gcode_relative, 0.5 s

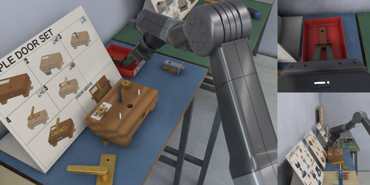R 807 81 22, 44 45 -78, 72 -70 1, 15. Base. Camera -51 343 688, 69 -25 -68, -34 -94 0

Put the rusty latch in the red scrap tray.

G91 G1 X0.7 Y0.1 Z-0.2 A0.0 B0.0 C0.0 S34.0
